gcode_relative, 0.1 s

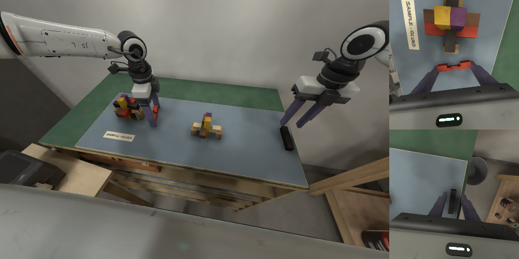R 497 -291 72, 0 0 -100, -2 -100 0, 45. L 494 235 32, 0 0 -100, 98 19 0, 98. Base. Head 9 53. Camera 143 11 435, 59 9 -80, 15 -99 0

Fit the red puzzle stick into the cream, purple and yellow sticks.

T2 G91 G1 X0.1 Y0.1 Z5.9 A0.0 B0.0 C0.0 S88.5
